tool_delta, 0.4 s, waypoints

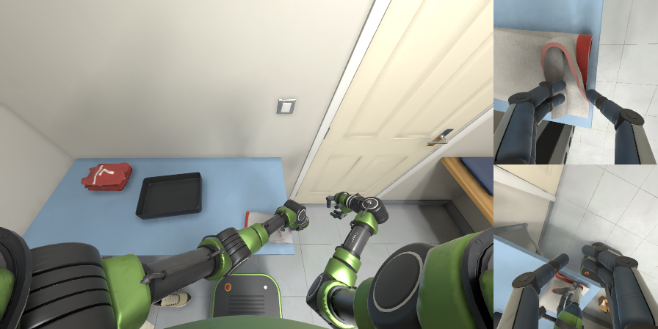R 412 839 338, -5 99 13, 50 14 -86, 19, tips 0 -19 145, 12 17 146, -12 17 147. L 214 954 282, -22 97 2, 97 22 -9, 30, tips 0 24 145, 12 -23 146, -12 -23 146. Base. Head 0 54. Camera 1820, 0 81 59, 100 0 0

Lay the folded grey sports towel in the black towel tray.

R500500500500500500499t500500500i500500500m500500500 L502521477483500498501t500501500i500500500m500500500 B500500500
